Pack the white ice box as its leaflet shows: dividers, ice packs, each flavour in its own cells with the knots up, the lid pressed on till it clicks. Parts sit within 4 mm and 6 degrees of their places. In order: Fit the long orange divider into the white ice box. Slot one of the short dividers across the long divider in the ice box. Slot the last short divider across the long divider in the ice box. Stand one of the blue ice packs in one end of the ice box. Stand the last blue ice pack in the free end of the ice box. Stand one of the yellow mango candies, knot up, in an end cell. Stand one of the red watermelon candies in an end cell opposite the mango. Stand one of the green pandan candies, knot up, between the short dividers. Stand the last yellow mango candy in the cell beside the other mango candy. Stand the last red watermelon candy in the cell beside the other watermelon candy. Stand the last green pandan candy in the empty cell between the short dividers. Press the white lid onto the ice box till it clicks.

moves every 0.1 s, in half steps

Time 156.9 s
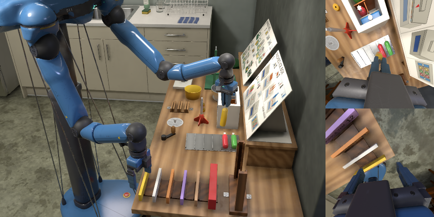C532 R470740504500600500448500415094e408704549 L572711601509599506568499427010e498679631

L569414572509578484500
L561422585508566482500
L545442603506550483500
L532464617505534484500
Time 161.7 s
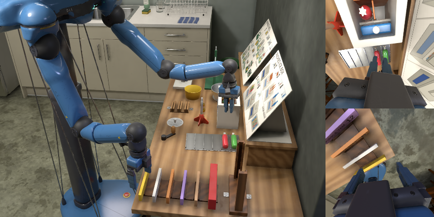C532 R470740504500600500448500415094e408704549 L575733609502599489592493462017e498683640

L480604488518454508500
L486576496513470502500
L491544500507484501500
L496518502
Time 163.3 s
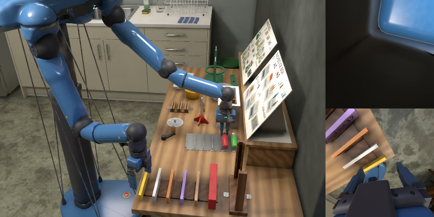C532 R470740504500600500448500415094e408704549 L571762607500600500599500488017e500680635

hold
hold
L500498500500498500497
L500498500500498500496
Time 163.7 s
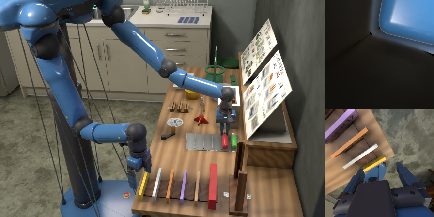C532 R470740504500600500448500415094e408704549 L571762608500600500599500489017e500680635

hold
hold
hold
L500500500500502500497
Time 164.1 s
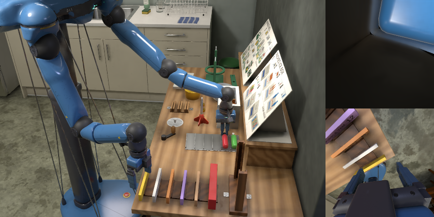C532 R470740504500600500448500415094e408704549 L572762608501600500599499489012e500680635

hold
hold
L497498499
L499488498
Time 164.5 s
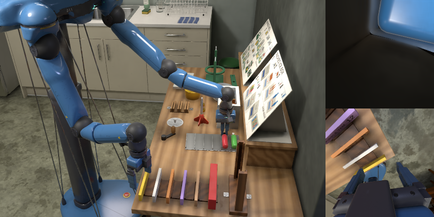C532 R470740504500600500448500415094e408704549 L571762607500600500599500488011e500680635

L500474496500500500496
L499454489500500500509
L495438482
L494434469
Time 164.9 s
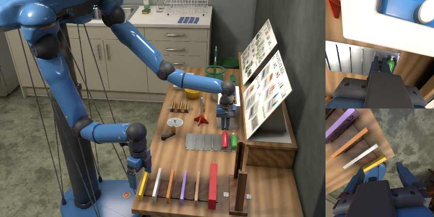C532 R470740504500600500448500415094e408704549 L571751604501600500599499488011e497682635

L495436457
L494444451
L493456447
L495472457
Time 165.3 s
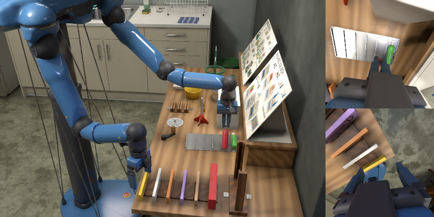C532 R470740504500600500448500415094e408704549 L570740593501600500599499488012e498680630

L495482471
hold
L498498496
hold
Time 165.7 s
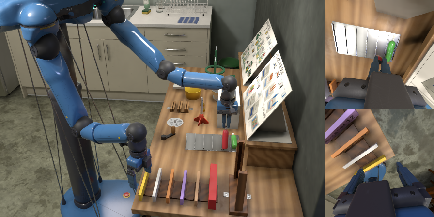C532 R470739504500600500448500415094e408704549 L569738591501600500599499488011e498678628

hold
L500500500498500501490
L500496500
L501482502
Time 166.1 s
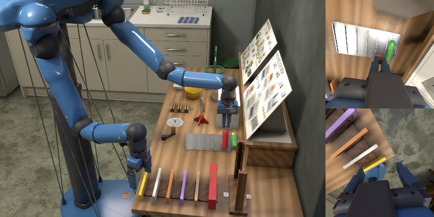C532 R470740504500600500448500415094e408704549 L569738591500600499599500488011e498678628

L502462504502504499500
L508434514506526499500
L514410529510552497500
L526394547514574492500
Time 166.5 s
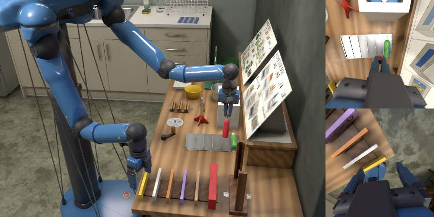C532 R470740504500600500448500415094e408704549 L572722595503600504592499461010e499677628

L535392563518590488500
L543394574518594483500
L545400585516588480500
L540418597513576477500
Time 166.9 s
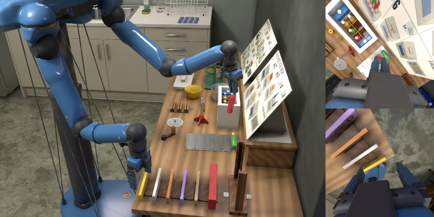C532 R470740504500600500448500415094e408704549 L581699612522597508547497412010e502677633

L531444606512564475500
L523482608510548476500
L515512601505534479500
L507522576503522485500
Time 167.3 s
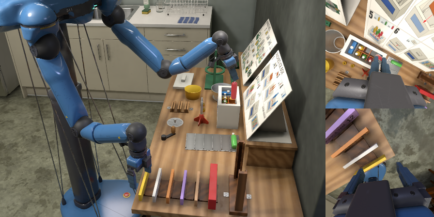C532 R470739504500600500448500415094e408704549 L586697635540592502514496401010e498685646

L504518544501512490500
L501510518
hold
hold
